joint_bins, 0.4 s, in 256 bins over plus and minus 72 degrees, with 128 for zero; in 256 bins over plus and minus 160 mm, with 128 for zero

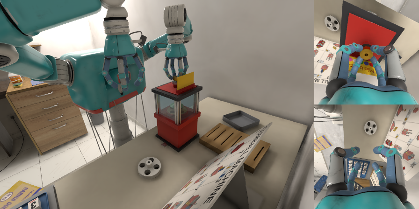R joints 105 62 -71 94 -66 104 -77, 442 -228 362, -1 0 -100, 70 -71 -1, 46, tips 0 -30 123, 29 0 123, 0 29 123, -29 0 123. L joints 106 29 -68 77 -75 101 -145, 456 26 318, 1 0 -100, -80 59 0, 28, tips 0 21 123, 21 0 123, 0 -21 123, -20 0 123. Torso joints 490. Base. Camera 760 -479 484, -57 69 -45, 79 61 -7

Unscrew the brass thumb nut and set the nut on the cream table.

128 128 128 128 128 128 128 93 128 128 128 128 128 128 128 128 128 128 128 128 129 128 126 128 130 127 159 22 128 124 126 123 128 125 128 134 125 133 128 125 128 128 128 128
